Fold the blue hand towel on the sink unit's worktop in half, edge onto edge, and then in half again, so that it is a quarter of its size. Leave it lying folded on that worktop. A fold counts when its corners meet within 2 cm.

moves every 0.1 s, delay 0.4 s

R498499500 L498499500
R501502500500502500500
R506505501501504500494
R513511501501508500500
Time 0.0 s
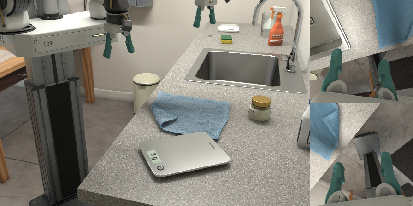C525 R472569496500600500422500437072e412472521 L546561561500600500422500437072e479471579

R521518502502513500489
R526523502502517500500
R528524503503519500496
R527523503503519500500
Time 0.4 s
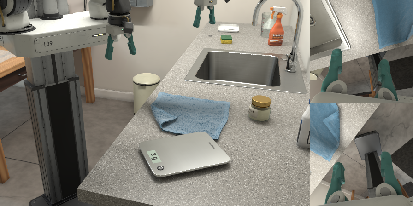C525 R475572496500600501419500442066e416474520 L546561561500600500422500437072e479471579

R525522502503519500495
R523521502502519499500
R522520502502519499495
R521519502503519499500
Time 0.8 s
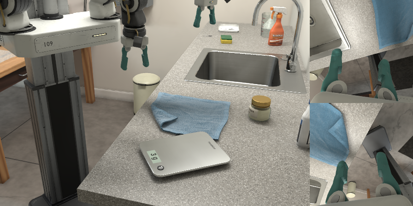C525 R487582497499600505407501465057e428484518 L546561561500600500422500437072e479471579

R520518502503519500496
R519518502503519500500
R518517502502519499495
R516515501502519499500
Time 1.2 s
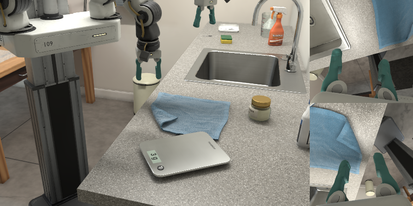C525 R497591497500600509400501491047e436494517 L546561561500600500422500437072e479471579

R515514502503519500500
R514514502503520500500
R512513501503519500500
R510511501503519499500
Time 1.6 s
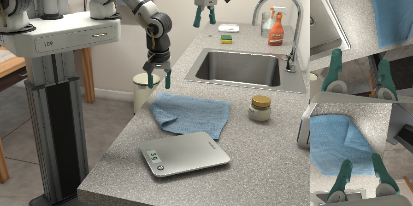C525 R505598498503599512402500518038e441504516 L546561561500600500422500437072e479471579

R509510500502519499500
R507509501502519500500
R506509501503519500500
R505507501503517500500
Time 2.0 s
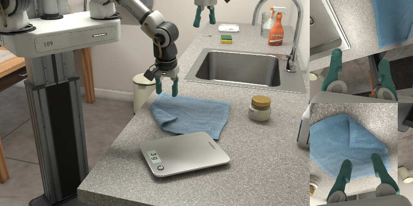C525 R511604498506599515410498544038e444513516 L546561561500600500422500437072e479471579

R503505500502514500500
R501504500501509500500
R500505500
R500504500500501499500
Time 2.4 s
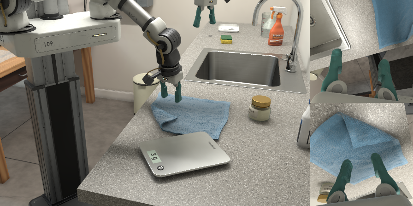C525 R514608499509598517425496566038e445518516 L546561561500600500422500437072e479471579

hold
hold
hold
hold
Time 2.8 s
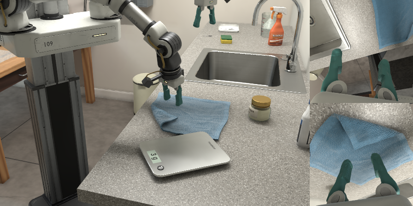C525 R515610499511598517431495572038e446520515 L546561561500600500422500437072e479471579

hold
R497499501
R497498501
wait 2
R498500500
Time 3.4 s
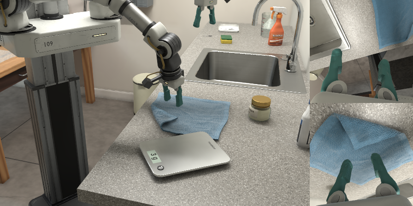C525 R515611499511598517431495572038e446520515 L546561561500600500422500437072e479471579

R498506500
R498512500
R499519500
R499523500
R499521500
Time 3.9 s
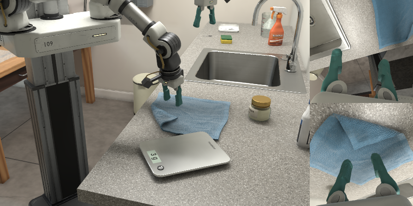C525 R515610499511598517431495572038e446519516 L546561561500600500422500437072e479471579

R499516501
R498511501
R498506501500500500494
R498502501
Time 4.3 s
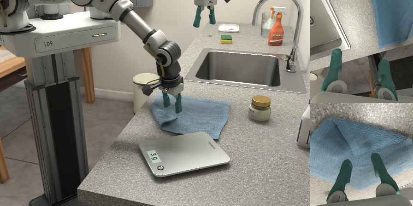C525 R515619499511598517431495572038e446528515 L546561561500600500422500437072e479471579

R496500502500500500484
R495499503
R495499504500500500489
R495499505
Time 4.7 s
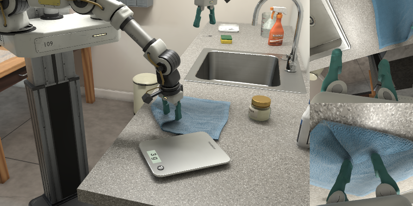C525 R515624499511598517431495572038e447531514 L546561561500600500422500437072e479471579

R495498505500500500489
R494498504
R494499504
hold
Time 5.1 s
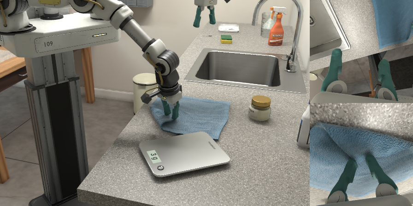C525 R513624500511598517431495572011e447529515 L546561561500600500422500437072e479471579

R497499501
hold
hold
R498496500500500499538
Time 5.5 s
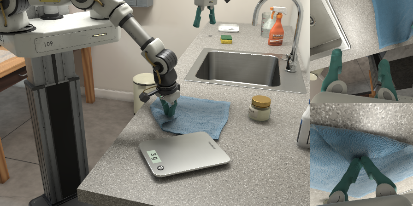C525 R512624502511598517431495572000e447526516 L546561561500600500422500437072e479471579

R498493500500499499500
R499493498500496500500
R500495496500494500500
R502499494500495500500
R505502494
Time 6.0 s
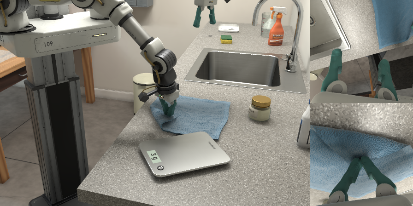C525 R512623502511598517431495572000e447525516 L546561561500600500422500437072e479471579

R503506497
R500506499
R498504500
R498502501500500500494
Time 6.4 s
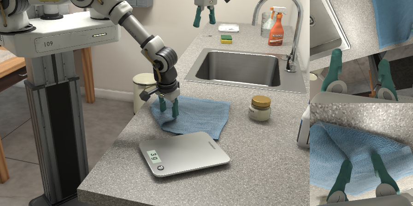C525 R513622500510598518426495568038e446528514 L546561561500600500422500437072e479471579

R498501501
R497500502500500500484
R495499503
R494499504500500499490
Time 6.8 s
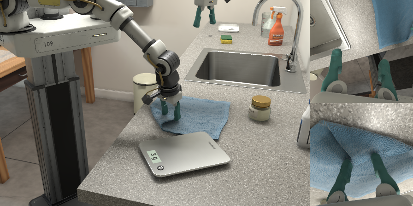C525 R513625499510598518426495567038e446531514 L546561561500600500422500437072e479471579

R494499504500500500490
R494498504500500500490
R494499504500500500490
R495499504500500500490
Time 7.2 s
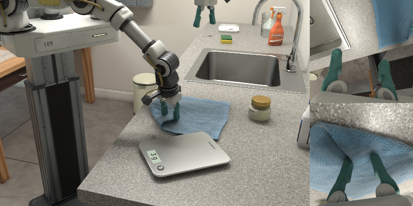C525 R513625500509598518426495567026e447530514 L546561561500600500422500437072e479471579

R496499503500500500490
R497499502500500500494
R498499501500500500494
R499499500500500500491
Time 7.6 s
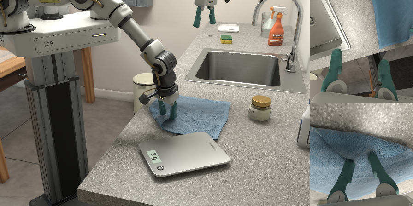C525 R511625502510598518426495567015e447527515 L546561561500600500422500437072e479471579

R499499500500500500492
R498499500
hold
hold
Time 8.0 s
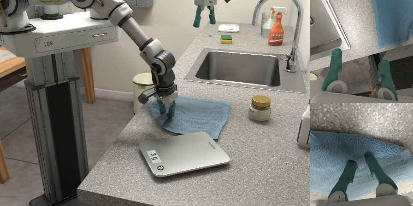C525 R510625502510598518426495567007e447526516 L546561561500600500422500437072e479471579

hold
R499494501
R499489502
R500484505499496499500
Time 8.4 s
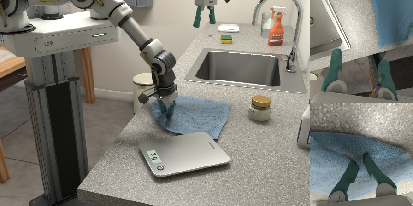C525 R510625502509598518426495567006e447526516 L546561561500600500422500437072e479471579

R500481508499492499500
R499481510499487499500
R498483510498483499500
R497485510498481499500
R497486511498481499500
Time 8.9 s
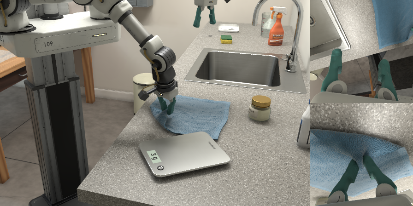C525 R511620504510598518424496565006e446521517 L546561561500600500422500437072e479471579

R497487512498480499500
R497488513498480499500
R497489514498481499500
R496491514498481499500
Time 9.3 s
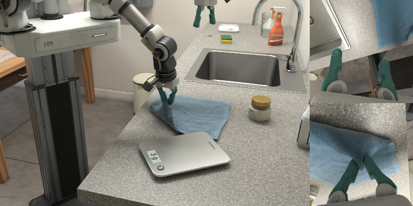C525 R510614508507598517411498545006e446516519 L546561561500600500422500437072e479471579

R496492514498481499500
R496493514498481499500
R495494515498481499500
R496494515498481499500
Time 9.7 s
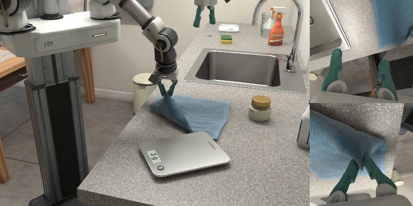C525 R510609513504599515402501518005e445512521 L546561561500600500422500437072e479471579

R496496515498481499500
R495498515498481499500
R495498515498481499500
R495499515498481499500
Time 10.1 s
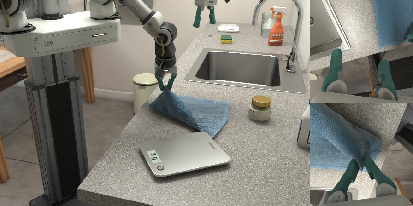C525 R509607519501599513401503490005e445509524 L546561561500600500422500437072e479471579

R496501516498481499500
R496502516498481499500
R496504514498481499500
R496505514498481499500
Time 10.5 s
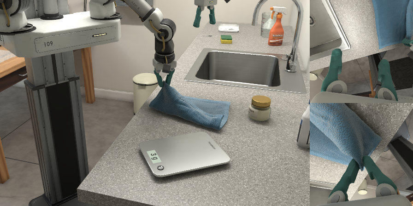C525 R507606525500599510407503463005e444508527 L546561561500600500422500437072e479471579

R496506514498480499500
R496506513498481498500
R497508513498481498500
R497509513498481499500
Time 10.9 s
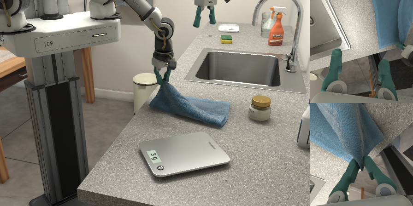C525 R506608532498600507421503439005e445508530 L546561561500600500422500437072e479471579

R498510513498480499500
R498512512498481498500
R498513512498484498500
R497513512498488499500
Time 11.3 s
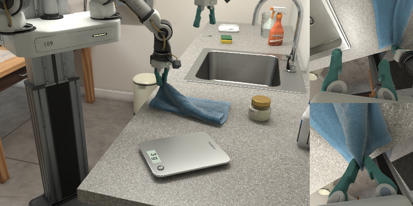C525 R506611537499600504441502419005e445510532 L546561561500600500422500437072e479471579

R497512509499493500500
R497510506
R498505504
hold
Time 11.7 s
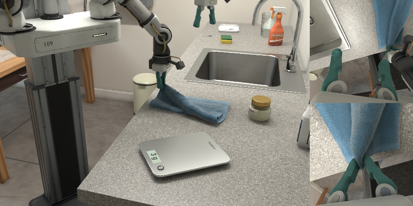C525 R505617542500600500464500407005e446514535 L546561561500600500422500437072e479471579

hold
hold
L499503495
L500509488500499500493
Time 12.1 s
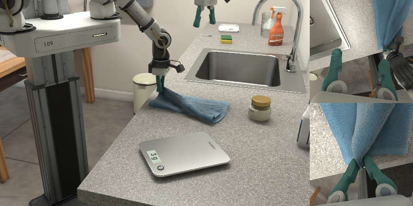C525 R505620545500600500467500405005e447516536 L546561561500600500422500437072e479471579

L501517477
L502524468500499500487
L503530462499498500500
L503532460499498500481
L503532460499498500500
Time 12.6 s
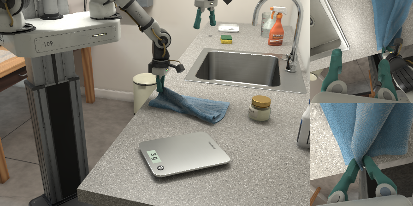C525 R505620545500600500467500406005e447516536 L546564557500600500423500436072e482472576

L502531460499498500493
L502532461499498500500
L503532461499498499491
L503533461499497499500
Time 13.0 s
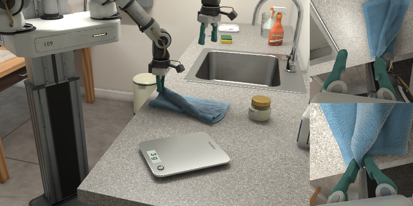C525 R505620545500600500467500406005e447516536 L548576542498600500424499435053e490481568

L503533461498497500495
L503533463498497500500
L503532466498496500500
L502529471499496500500
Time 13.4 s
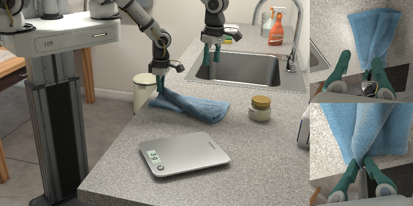C525 R505620545500600500467500406005e447516536 L550590525498600499426498433037e497493558

L501524478499496500500
L500517487
L499511493
L499504498
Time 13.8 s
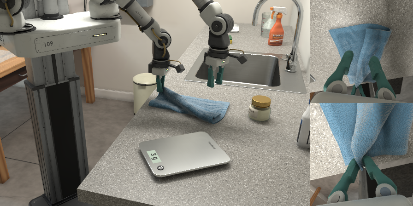C525 R505620545500600500467500406005e447516536 L551603512497600498429496429032e500505551

L499500500499500500500
hold
hold
hold
